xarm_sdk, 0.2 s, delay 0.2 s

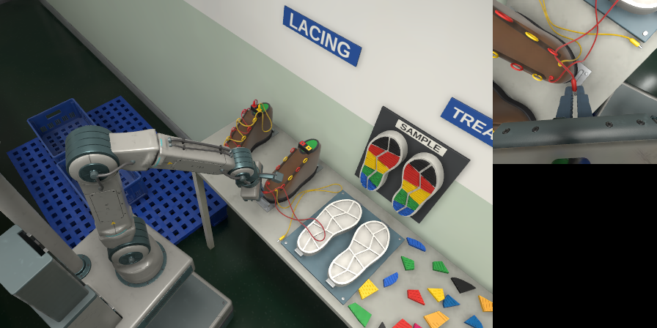R 416 -214 98, 34 -8 -94, -83 -49 -26, 7. Camera -97 -545 1034, 49 36 -79, 59 -80 0
arm.set_servo_cartesian([416.5, -214.4, 98.4, -164.3, -13.4, -63.4])
arm.set_gripper_position(50)

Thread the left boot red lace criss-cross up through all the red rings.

arm.set_servo_cartesian([362.4, -205.5, 53.1, -179.0, -5.3, -25.4])
arm.set_gripper_position(4)
